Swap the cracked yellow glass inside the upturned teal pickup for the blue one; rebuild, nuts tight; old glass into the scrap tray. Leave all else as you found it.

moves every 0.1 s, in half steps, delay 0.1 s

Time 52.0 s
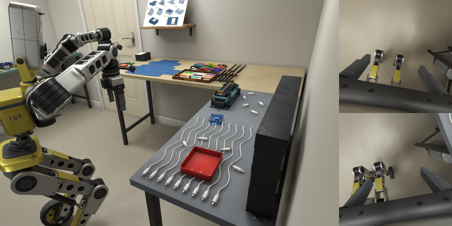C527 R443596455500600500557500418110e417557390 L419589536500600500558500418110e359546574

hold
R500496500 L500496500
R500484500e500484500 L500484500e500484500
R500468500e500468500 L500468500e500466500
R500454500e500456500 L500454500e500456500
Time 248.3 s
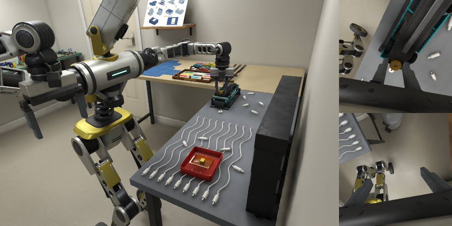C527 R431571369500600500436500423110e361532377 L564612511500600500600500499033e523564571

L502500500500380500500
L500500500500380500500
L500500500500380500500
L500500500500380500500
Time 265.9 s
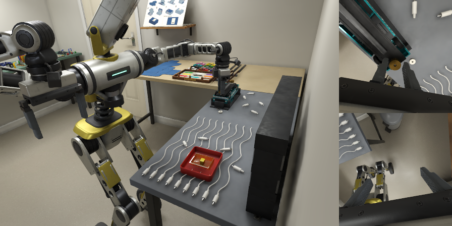C527 R431571369500600500436500423110e361532377 L564611511500600500486500401033e523565570

L500500500500604500486
L500500502500520500500
L500500502500432500500
L500500500500390500500
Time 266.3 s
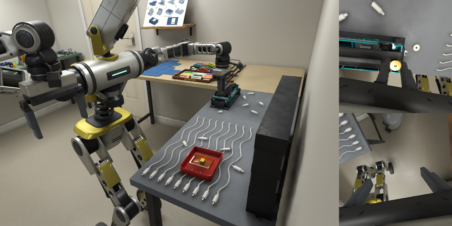C527 R431571369500600500436500423110e361532377 L564611511500600500449500414023e523564571

L500500500500380500500
L500500500500380500500
L500500500500380500500
L500500500500380500500
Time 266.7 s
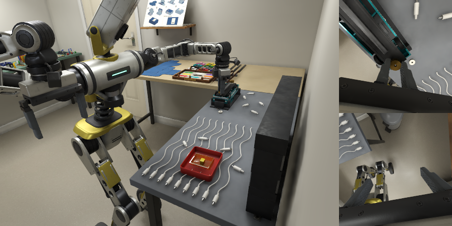C527 R431571369500600500436500423110e361532377 L564611511500600500533500406023e523565571

L500500500500380500500
L500500500500380500500
L500500500500380500500
L500500500500380500500
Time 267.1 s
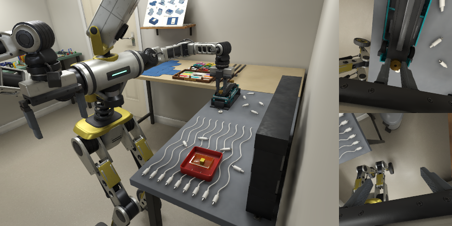C527 R431571369500600500437500423110e361532377 L564611511500600500594500467023e523565570

L500500500500380500500
L500500500500380500500
L502500500500380500500
L502500500500380500500
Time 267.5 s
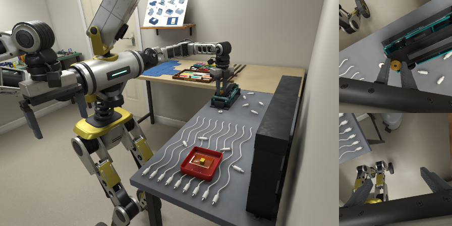C527 R431571369500600500436500423110e361532377 L564611511500600500585500552023e524565570

L500500500500380500500
L500500500500380500500
L500500500500380500500
L500500500500380500500
